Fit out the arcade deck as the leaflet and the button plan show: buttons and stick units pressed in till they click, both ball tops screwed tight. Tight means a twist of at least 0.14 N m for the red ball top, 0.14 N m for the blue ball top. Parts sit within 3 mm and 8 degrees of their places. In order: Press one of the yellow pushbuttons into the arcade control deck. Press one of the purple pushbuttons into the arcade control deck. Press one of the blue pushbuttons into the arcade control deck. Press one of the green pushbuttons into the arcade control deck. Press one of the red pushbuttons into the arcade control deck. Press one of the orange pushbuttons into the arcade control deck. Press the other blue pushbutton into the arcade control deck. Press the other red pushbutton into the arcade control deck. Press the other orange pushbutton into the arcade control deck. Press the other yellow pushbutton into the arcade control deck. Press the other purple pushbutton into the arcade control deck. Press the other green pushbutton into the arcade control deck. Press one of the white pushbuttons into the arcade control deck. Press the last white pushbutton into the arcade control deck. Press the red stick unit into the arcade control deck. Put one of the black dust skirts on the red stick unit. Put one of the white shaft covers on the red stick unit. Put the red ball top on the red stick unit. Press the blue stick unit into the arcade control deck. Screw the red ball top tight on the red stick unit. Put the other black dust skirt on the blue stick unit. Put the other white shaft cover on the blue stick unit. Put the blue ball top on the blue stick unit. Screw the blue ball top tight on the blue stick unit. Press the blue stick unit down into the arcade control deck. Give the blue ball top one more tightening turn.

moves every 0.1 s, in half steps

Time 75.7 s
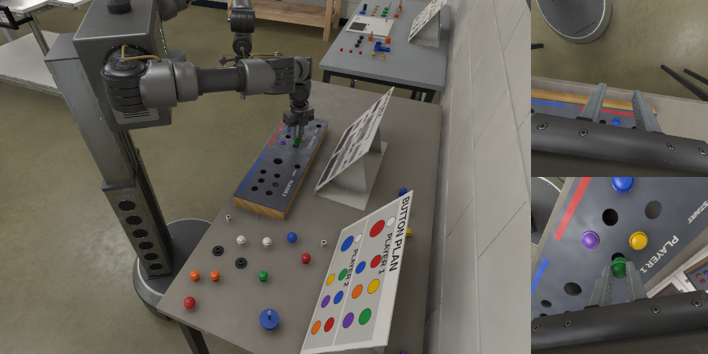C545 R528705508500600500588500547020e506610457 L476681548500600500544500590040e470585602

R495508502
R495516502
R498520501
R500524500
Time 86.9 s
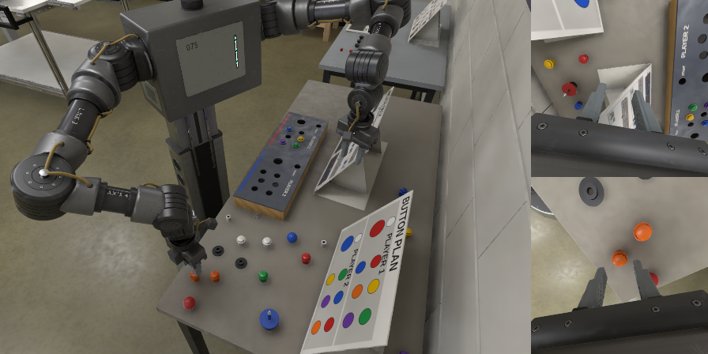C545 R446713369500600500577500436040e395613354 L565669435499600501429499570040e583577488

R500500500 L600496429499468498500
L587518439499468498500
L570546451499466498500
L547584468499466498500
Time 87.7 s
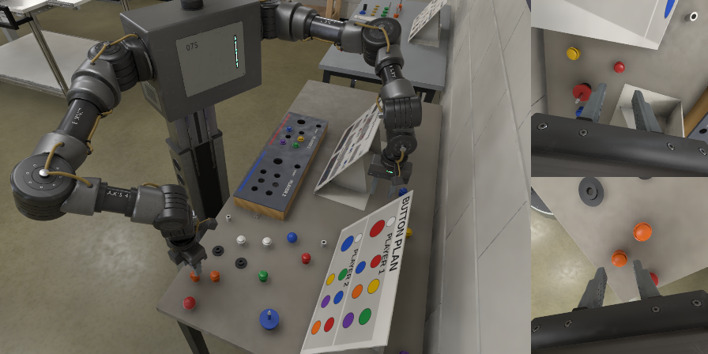C545 R446713369500600500577500436040e395613354 L587693420500600501406500533040e577598474

L501614497499468498500
L499592498499472498500
L498564501499480498500
L498532501
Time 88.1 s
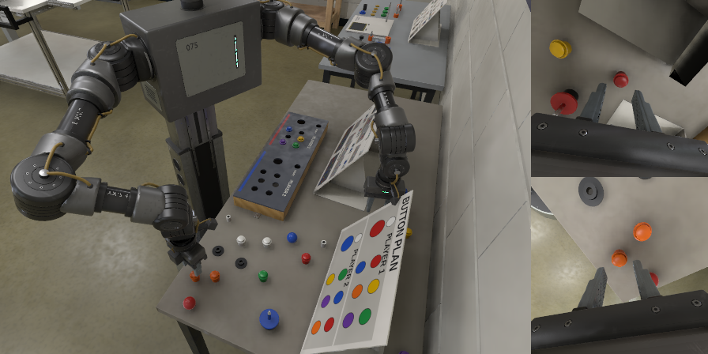C545 R446713369500600500577500436040e395613354 L587711419500600501401500515040e574612471

L498512501500496500500
hold
hold
hold
L499522503
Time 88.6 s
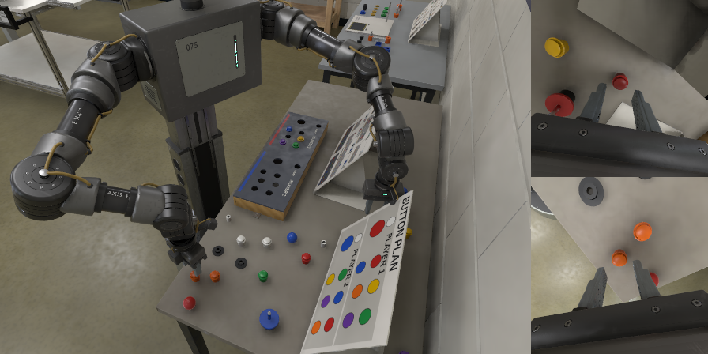C545 R446713369500600500577500436040e395613354 L587713419500600501401500514040e573614471

L497542503
L495548504
L498536501
L499522498
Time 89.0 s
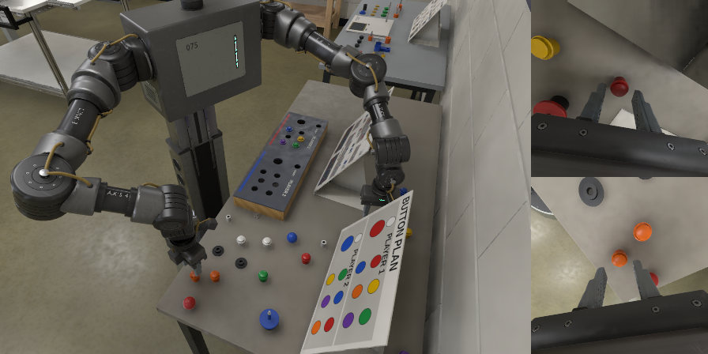C545 R446713369500600500577500436040e395613354 L586720420500600501401500514040e571619470

L500512500
hold
hold
hold
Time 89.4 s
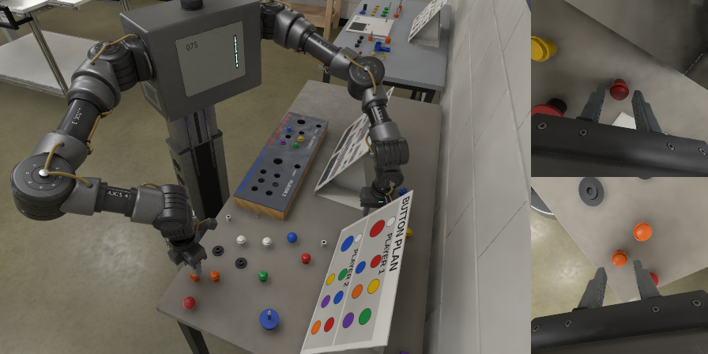C545 R446713369500600500577500436040e395613354 L586722420500600501401500514040e571620470

L500498500498500501460
hold
hold
hold
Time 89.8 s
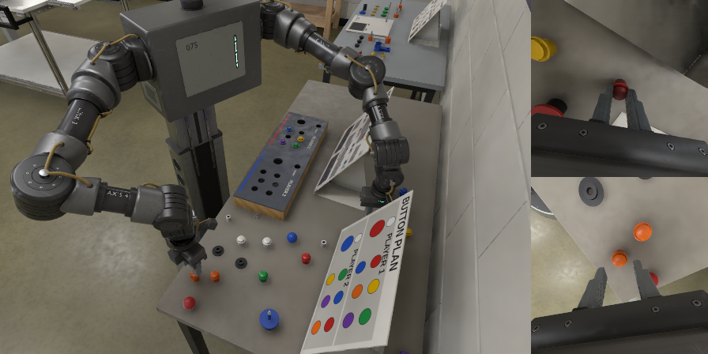C545 R446713369500600500577500436040e395613354 L586722420500600500401500514020e571620470

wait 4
R501520502 L506482504
R501540502e512520503 L516462506e516466506
R499548503 L525434506
R501536502 L527420506
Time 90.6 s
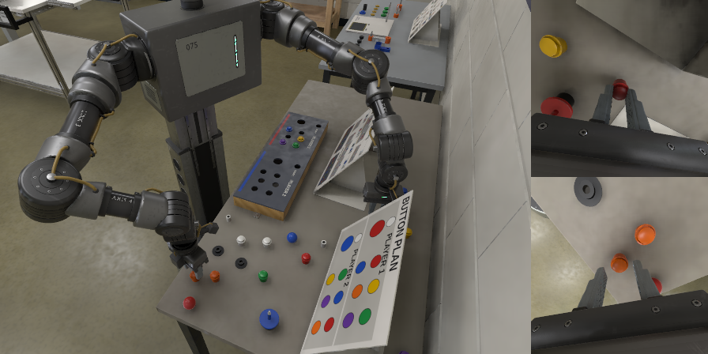C545 R446719369500600500577500436040e397616355 L589716420500600500401500514020e574615472

R501520502 L524408505
R500510500500500500460 L515402500
L498402495
L480406489
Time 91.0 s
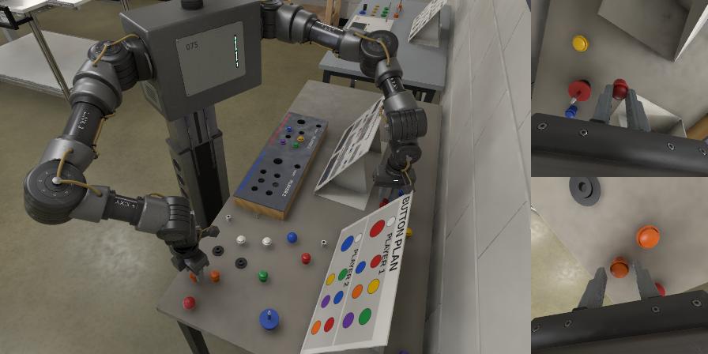C545 R446722369500600500577500436037e397618355 L592698420500600499401500514020e578603475

L459416486502500499500
L441426485e496444495
L424444481e491454491
L415458481e484456483
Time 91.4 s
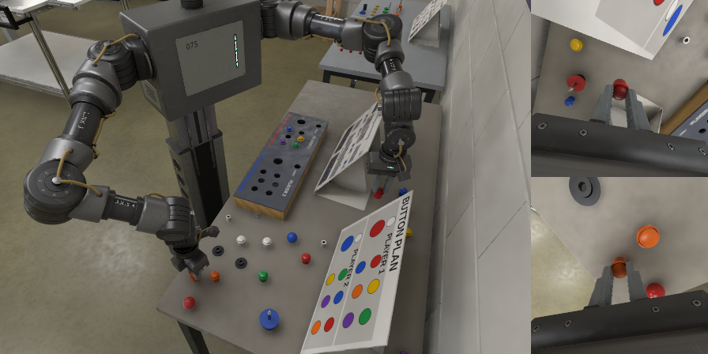C545 R446722369500600500576500436021e397618355 L582683418501600500401501514020e577593475

L407474482e479468478
L404484486
L403500493
L404512501e482492480
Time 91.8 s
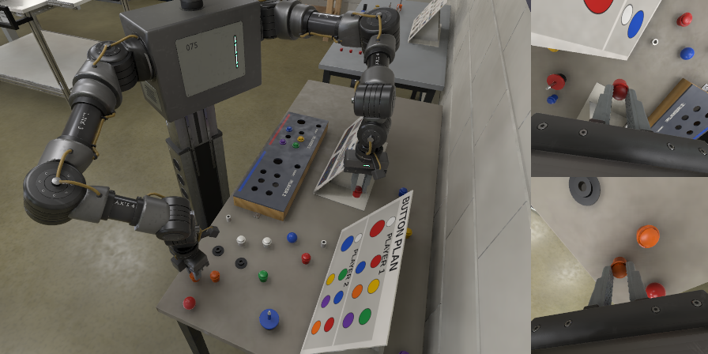C545 R446722369500600500576500436021e397618355 L564680415501600500401501514020e574589471

L406526511e481500478
L410536514e484514479
L413546517e487534480
L422550517500502500500e487536480
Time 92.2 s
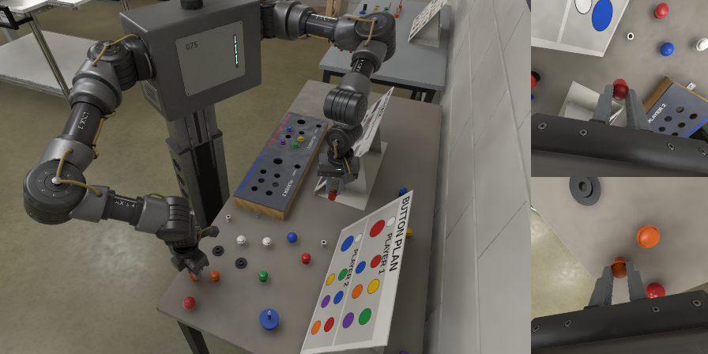C545 R446722369500600500576500436021e397618355 L546686417500600500401500513020e570591466

L437546517500512500500e482530480
L453536512500522500500
L465526509499528503500
L470520507499530503500
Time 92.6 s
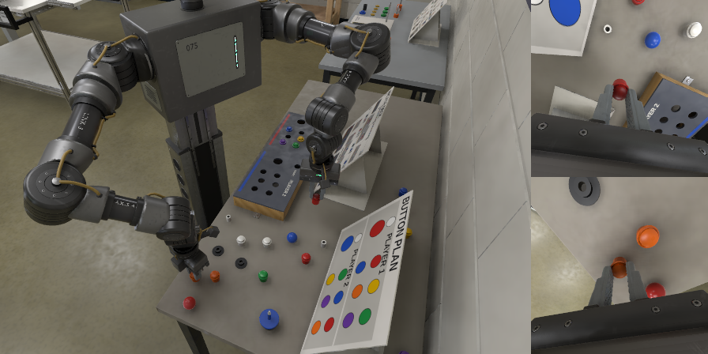C545 R446722369500600500576500436021e397618355 L536693420500600500403500525020e568596463

L476518506498530501500
L481514506500528500500
L488508503500518500500e498510496
Le502510499
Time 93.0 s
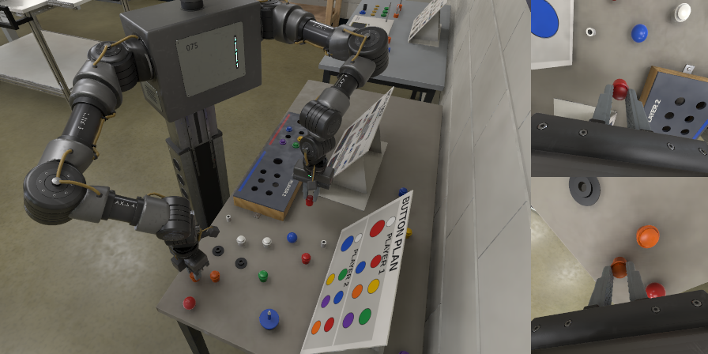C545 R446722369500600500576500436021e397618355 L532696421500600500409500541020e566597462

L500500500500502500500
hold
hold
R501478502
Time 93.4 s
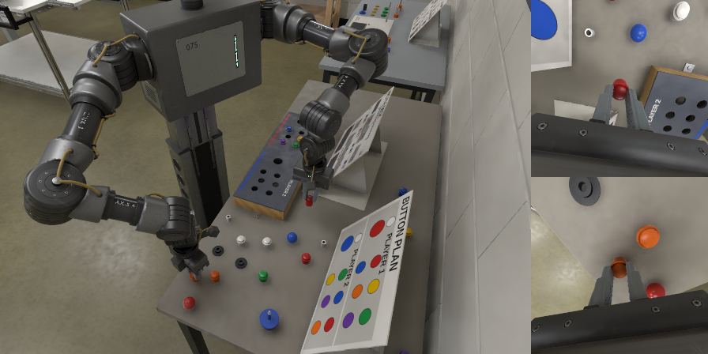C545 R446722369500600500576500436021e397618355 L532696421500600500409500542020e567598462

R505454502
R525422502
R547408503
R578408503
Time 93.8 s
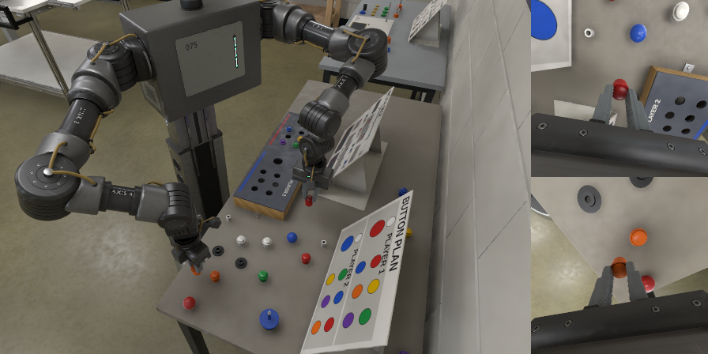C545 R450710369501600500576500436021e399611354 L532696421500600500409500542020e567598462

R598424504e591448499
R614442504e608462507
R622456505e616472514
R625468506e613484522
